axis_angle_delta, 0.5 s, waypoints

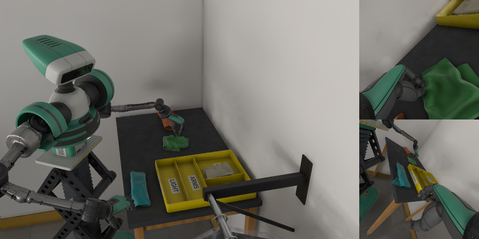R 381 -295 145, 3 26 -97, 14 96 26, 68, tips 15 5 125, 21 88 125, 4 89 126, -13 89 122, -27 89 109. L 336 535 32, 0 0 -100, -93 -36 0, 0, tips 15 -38 125, 24 -50 126, 4 -45 125, -13 -47 122, -27 -49 109. Base. Camera 923 -1144 1069, -29 84 -47, 95 31 -3

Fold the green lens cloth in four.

right position: 0.0 0.0 0.0; gripper: 6.8; thumb: 0.0 0.0 0.0; index: 0.0 0.0 0.0; middle: 0.0 0.0 0.0; ring: 0.0 -0.1 0.0; little: 0.0 0.2 0.0
left position: 1.7 -4.2 1.4; rotation: 0.02 0.03 -1.00 10.9; thumb: 0.2 -2.1 -0.8; index: -0.3 1.2 -0.5; middle: 0.0 0.4 -0.2; ring: 0.0 0.0 0.0; little: 0.0 -0.1 0.0
base: 0.0 0.0 0.0
